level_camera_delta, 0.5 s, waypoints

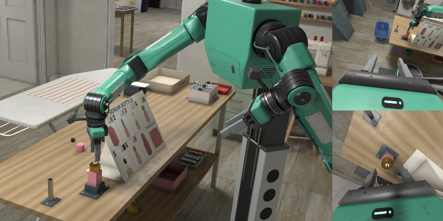R -218 756 1438, 0 100 0, -35 0 94, 66. L 197 432 1014, -69 68 25, 33 0 94, 60. Camera 923, 3 36 93, 100 -7 0

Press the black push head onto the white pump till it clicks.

R486501499500499500480 L501500500500500500500
